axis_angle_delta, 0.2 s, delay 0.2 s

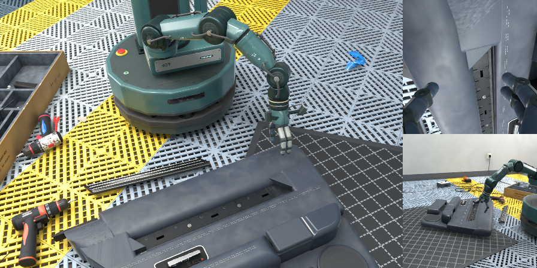R 569 225 187, 30 -6 -95, 95 3 30, 76, tips 0 -46 122, 10 45 123, -10 45 123. Camera 1349 -188 1049, -72 15 -68, 26 96 -6

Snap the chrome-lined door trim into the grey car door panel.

position: 5.7 -4.3 0.0; rotation: 0.15 0.90 0.40 17.4; gripper: 7.6; thumb: 0.0 0.0 0.0; index: 0.0 0.1 0.0; middle: 0.0 0.0 0.0
